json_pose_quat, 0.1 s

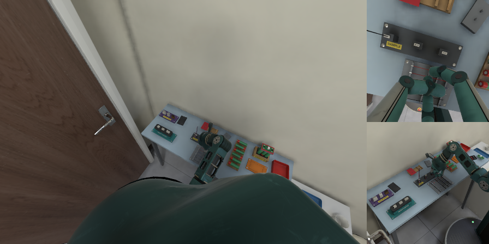R 296 -361 69, 11 -21 -97, -98 -19 -7, 14, tips 0 22 123, 10 6 152, -11 6 152. Base. Head -35 55. Camera 89 -41 824, 47 -33 -82, -57 -82 0
{"arm": {"position": [0.296, -0.361, 0.069], "rotation": [0.046, 0.763, -0.636, 0.108], "gripper": 0.014, "thumb": [0.000, 0.022, 0.123], "index": [0.010, 0.006, 0.152], "middle": [-0.011, 0.006, 0.152]}, "base": [0.000, 0.000, 0.000], "head": [-0.610, 0.960]}

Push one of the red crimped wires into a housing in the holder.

{"arm": {"position": [0.314, -0.353, 0.069], "rotation": [0.044, 0.771, -0.626, 0.109], "gripper": 0.015, "thumb": [0.000, 0.022, 0.124], "middle": [-0.010, 0.006, 0.153]}, "base": [-0.008, 0.000, -0.017]}
